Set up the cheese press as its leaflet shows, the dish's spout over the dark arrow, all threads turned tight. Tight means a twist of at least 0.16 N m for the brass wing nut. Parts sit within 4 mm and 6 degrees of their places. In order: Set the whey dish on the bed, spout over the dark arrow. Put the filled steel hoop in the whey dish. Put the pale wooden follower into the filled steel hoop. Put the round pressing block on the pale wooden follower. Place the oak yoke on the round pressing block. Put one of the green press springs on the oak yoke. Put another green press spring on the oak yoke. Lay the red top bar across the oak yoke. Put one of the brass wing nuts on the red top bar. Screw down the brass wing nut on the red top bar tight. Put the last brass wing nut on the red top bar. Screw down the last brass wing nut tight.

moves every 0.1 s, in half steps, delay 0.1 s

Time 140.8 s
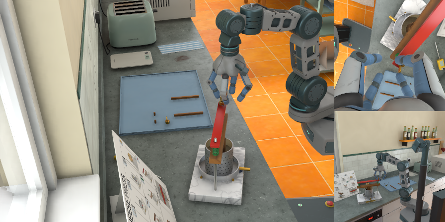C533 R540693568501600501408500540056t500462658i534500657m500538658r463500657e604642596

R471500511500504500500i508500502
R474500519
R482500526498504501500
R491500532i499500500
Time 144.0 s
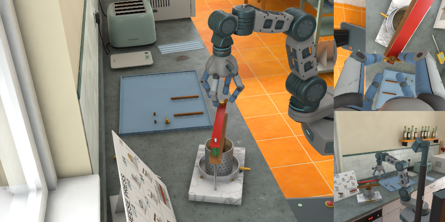C533 R535693572500600501413500549056t500462658i544500659m500538658r463500657e601642597

R514498529500504500500i495500499
R524500522i493500499
R529500516500502500500i492500498
R532498506500502500500i490500498
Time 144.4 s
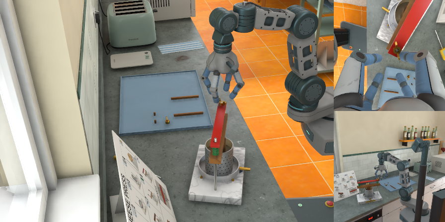C533 R538693577500600500414499550056t500462658i544500659m500538658r463500657e606641600

R532498496500502500500i490500498
R528500484502502499500i492500498
R525500477502502499500
R516500471
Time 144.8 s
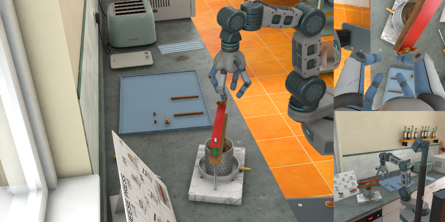C533 R544693576500600501415499552056t500462658i533500656m500538658r463500657e611641599

R506500468500502500500i502500501
R495502469i504500502
R486504471500502500500i506500502
R478502477i508500502
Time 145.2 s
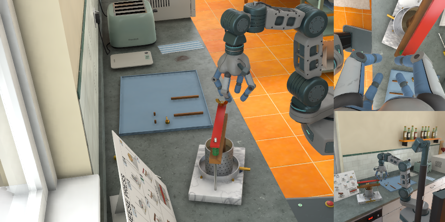C533 R545693570500600501416499554056t500462658i530500655m500538658r463500657e609641597

R473502483500502500500i509500503
R469502495i510500503
R469502508500502500500i509500502
R473500517500504500500i507500501
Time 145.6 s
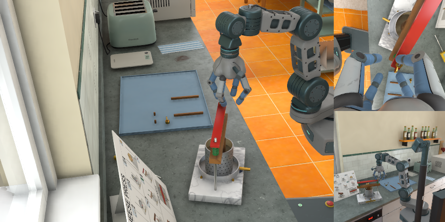C533 R539693567500600501416499555056t500462658i537500658m500538658r463500657e604642595

R478500524
R487500530
R495500531498502501500i499500500
R507498530498504501500i497500500
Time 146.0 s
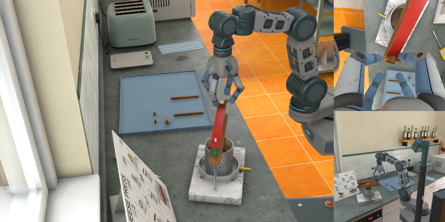C533 R536693572500600501417499556056t500462658i544500659m500538658r463500657e602642597

R517498527500504500500i495500499
R524500522i494500499
R530500513500502500500i492500498
R531500502500502500500i491500498
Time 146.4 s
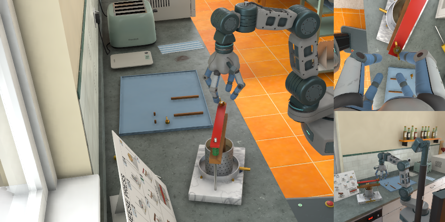C533 R539694577499600500418499558056t500462658i544500659m500538658r463500657e608641599

R532498493502502499500i490500498
R529498481502502499500i492500498
R523500473i494500499
R512502469500502500500
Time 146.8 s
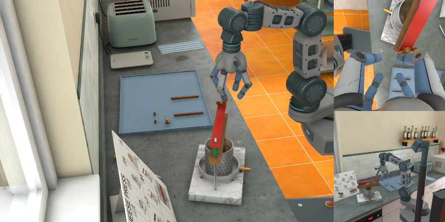C533 R545693575500600501420499560056t500462658i534500656m500538658r463500657e612641599

R502502469i501500501
R492502469i504500501
R484502472500502500500i506500502
R477502479i508500502
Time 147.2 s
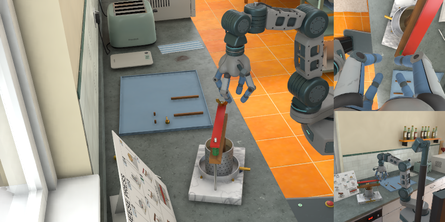C533 R545693569500600501420499561056t500462658i530500656m500538658r463500657e610641596

R472502489500502500500i509500502
R469502498500502500500i510500502
R470500507i509500502
R480500507500498500500i507500502
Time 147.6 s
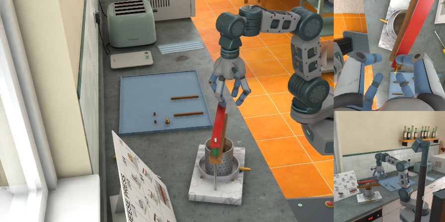C533 R540694567500600501421499562056t500462658i536500657m500538658r463500657e604642594

R491500504500492500500i505500501
R494500495500484500500
R492500489500478500500i501500500
R490500487500476500500i497500499
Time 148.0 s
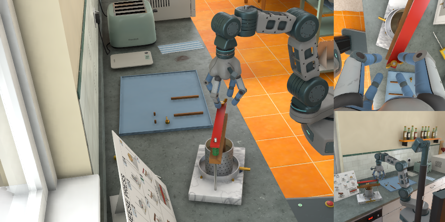C533 R537694567500600501417499555056t500462658i542500658m500538658r463500657e602643594

R490500490500476500500i496500499
R491500492500482500500i496500499
R495500494498488501500
hold
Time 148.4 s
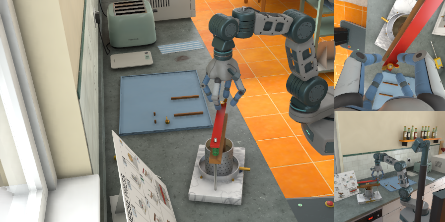C533 R535694565500600501409499542056t500462658i539500658m500538658r463500657e600643593

R500500500500498500500
hold
hold
hold
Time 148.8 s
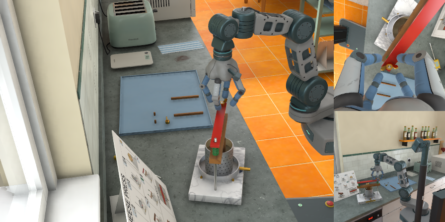C533 R535694565500600501409499540056t500462658i538500657m500538658r463500657e599643593

hold
Rt500512500i492500501m500491500r508500501
Rt500513501i494500502m500494502r506500502
Rt500513500i494500501m500494501r506500501
Rt500509499i492500500m500492500r508500500
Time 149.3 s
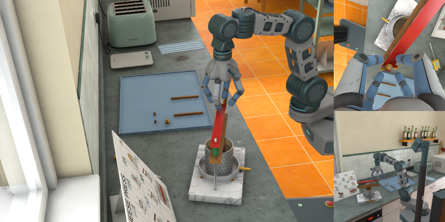C533 R535694565500600501409499540040t500473658i533500659m500532659r468500659e600643593

Ri491500499m500490499r509500499
Ri491500499m500490499r509500499
Rt500501500i493500499r506500499
hold
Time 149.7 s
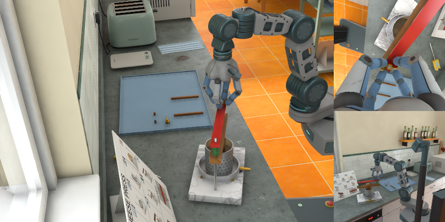C533 R535694565500600501409499540023t500480657i524500658m500522658r477500658e600643593

Rr502500500
hold
hold
R500500500500546500500
R500500500500592500500
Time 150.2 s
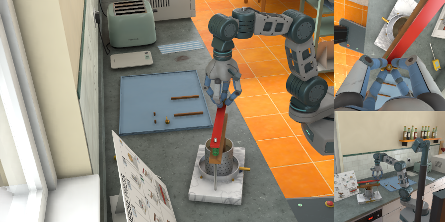C533 R535694565500600501410499543021t500480657i521500657m500520658r480500658e600643593

R500500500498612501500i499500500
R500500500498608501500
R500498500500574500500i498500500
R500500500500536500500i497500499r501500499
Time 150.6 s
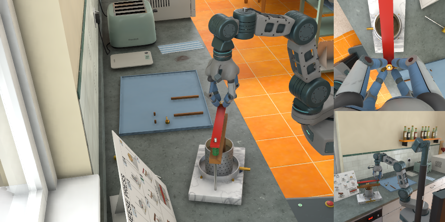C533 R535694564500600500464500593021t500480657i521500658m500520658r479500658e601644590

R500500500500518500500i496500498r502500498
R501500502500514500500i495500498r504500498
R500500500500510500500
R500498500500506500500
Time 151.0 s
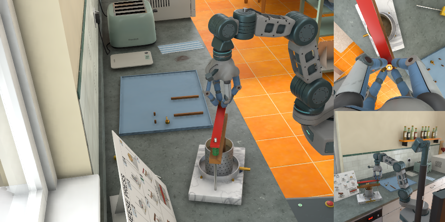C533 R535694564500600500477500597021t500480657i520500658m500520658r479500657e601644589

R501498502500506500500
R501500502500506500500
R501500502500506500500
R500500500500506500500
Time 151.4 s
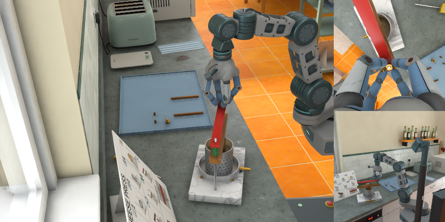C533 R535694564500600500480500598021t500480657i520500658m500520658r479500658e601644589

R500500500500506500500
R501498502500506500500
R501500502500506500500
R500500500500508500500
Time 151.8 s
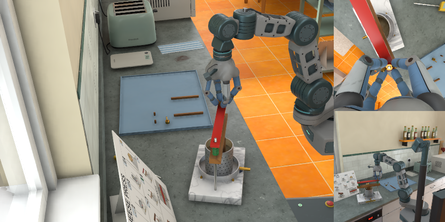C533 R535694564500600500483500599021t500480657i520500658m500520658r479500658e601644589

R500498500500508500500
R500500500500508500500
R501500502500510500500
R501500502500512500500
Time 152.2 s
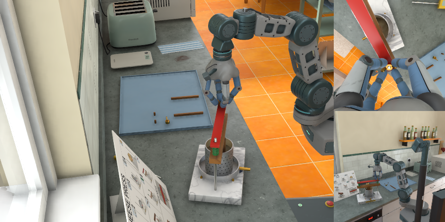C533 R535694564500600500487499599021t500480657i520500658m500520658r479500658e601644589

R500500500500514500500
R500500500500516500500
R500500500500496500500i499500499r503500499
Ri498500499r505500499
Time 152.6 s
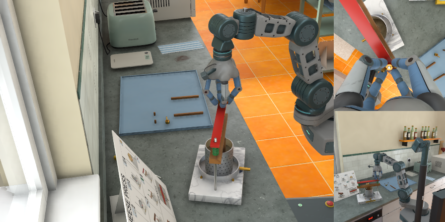C533 R535694564500600501494499600021t500480657i521500658m500520658r478500658e601644589

Ri497500498r506500499
Ri496500498r507500498
Ri495500497r508500497
R498490501i494500497
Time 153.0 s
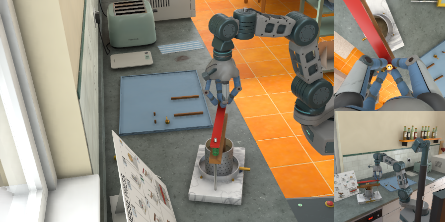C533 R535694564500600501489499599021t500480657i521500658m500520658r479500658e601644589

R500464503500504503500
R499444508496504511500
R499442518489506526500
R496454528485506536500i503500502r496500501
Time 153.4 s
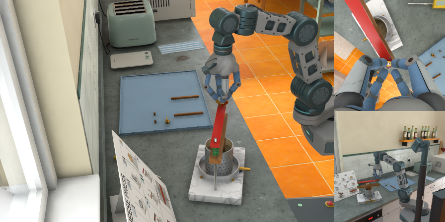C533 R535686565494600498491501600021t500480657i517500655m500520658r485500656e605642591

R493458545482510543500
R494472542485508534500
R496488525
hold
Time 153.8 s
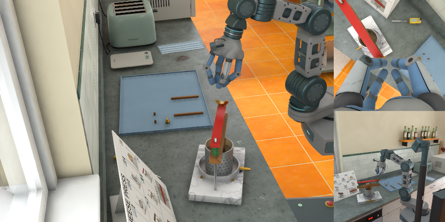C533 R533679573469594488495511599021t500480657i520500657m500520658r481500657e617640605

hold
hold
hold
R497488520495504514500
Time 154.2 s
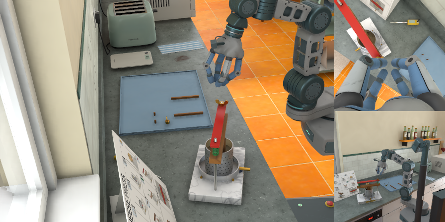C533 R533679573469594488495511599021t500480657i520500658m500520658r481500657e616640605

R492474546489510528500
R486462582488518531500
R478460608491524524500
R475468621495528514500
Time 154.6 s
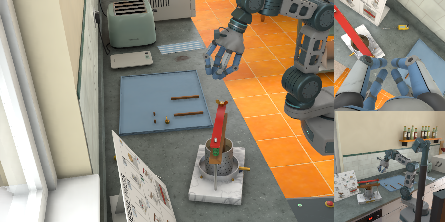C533 R530673585452587486502517599021t500480657i520500658m500520658r481500657e626642615

R478474628499528506500
R482484633501530502500
R484496634501530502500
R490508634500530503500
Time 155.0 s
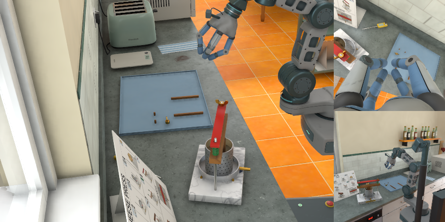C533 R525668612447584496522518596021t500480657i520500658m500520658r481500657e626642621

R494516634501530504500
R503524625501528512500
R512526610504526519500e547512503
R517514584505520521500e548516492
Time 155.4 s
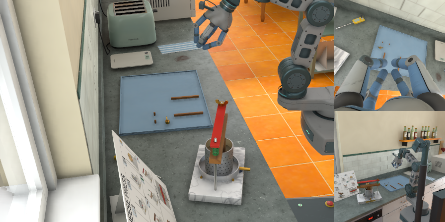C533 R524672640442581508540520589021t500480657i520500658m500520658r481500657e632643626

R516500553503512518500e537514490
R508498524503506510500e521508492
hold
hold
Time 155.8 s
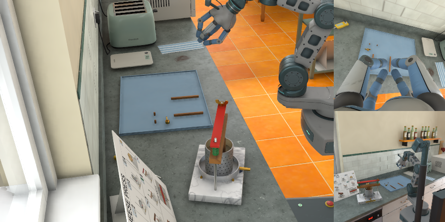C533 R527673650434574514545523586021t500480657i520500658m500520658r481500657e637645624

hold
hold
B504500503
B515500510
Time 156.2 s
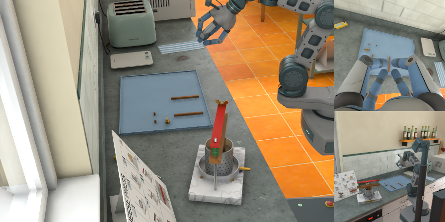C533 R527673650435574514545523586021t500480657i520500658m500520658r481500657e636645624

B531501520
R493502498 B544501528
B551501532
B553502534
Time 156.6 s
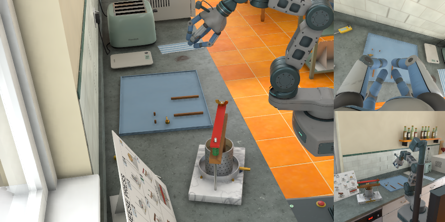C533 R510673640434574510539523589021t500480657i520500658m500520658r481500657e619645621

B549501533
B539501525
B525500515
R505498504 B510500507
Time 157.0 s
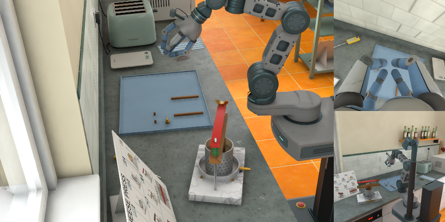C533 R489673624433574504531523592021t500480657i520500658m500520658r481500657e601645616

hold
R504498502
hold
hold
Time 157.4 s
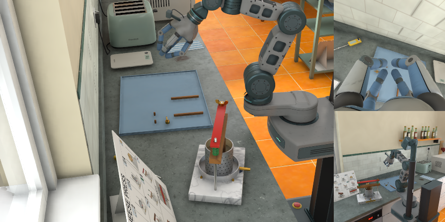C533 R489673624433574504530523593021t500480657i520500658m500520658r481500657e601645617

hold
R498502501502500499500t500499500i501500500m500501500r498500500
R483518500504494492500t500487500i513500500m500513500r486500500
R467542502509488486500t500483500i517500500m500517500r482500500
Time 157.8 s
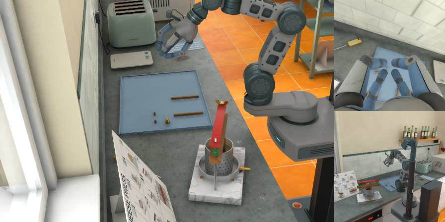C533 R488673624434575504530522593022t500479657i521500658m500521658r479500657e599644617

R459576505515480484500r485500500
R465604503519474489500t500493500
R481622501521472495500
R498630501522470499500
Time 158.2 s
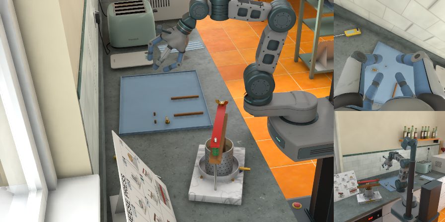C533 R481691624441581503517508598054t500463657i536500658m500536658r463500657e591642617

R513628498522468489500
R525620497518468474500
R522598496512474452500
R514576499505482436500
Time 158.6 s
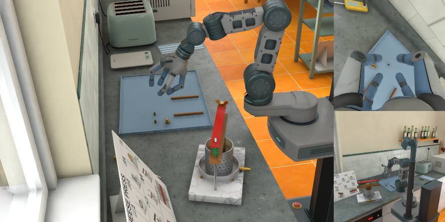C533 R484717624452588502494494600055t500463657i537500658m500537658r463500657e582641618

R506562498502486432500
R502560499498490437500
R500556500497496460500
R500552500499498481500
